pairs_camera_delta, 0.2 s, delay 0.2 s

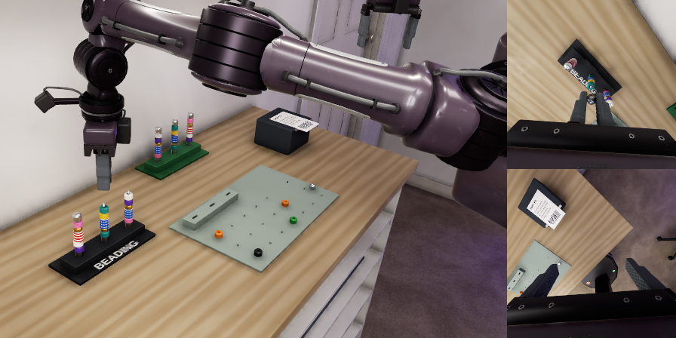R 312 -302 1266, -11 88 47, 97 -2 26, 110. L -258 19 919, -10 88 47, -14 -48 86, 14. Base. Camera 1509, 11 -88 -47

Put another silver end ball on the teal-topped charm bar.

R: position x=+0 y=+0 z=+0 | L: position x=-5 y=+5 z=+1 rotation rx=+0.2 ry=-0.8 rz=-0.6 grip=-14 | base forward=+0 left=+0 turn_left=+0.0
